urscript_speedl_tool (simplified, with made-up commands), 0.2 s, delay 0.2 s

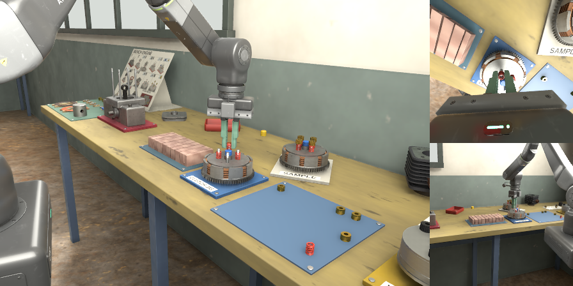R 42 275 845, -1 100 0, 97 1 -23, 13. Base. Camera 360, 0 31 95, 100 -2 0

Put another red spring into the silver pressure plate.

speedl(in_tool([-0.003, -0.002, 0.015, -0.03, -0.02, 0.00]), a=5)
rq_move(201)
set_base([0.000, 0.000, 0.00])
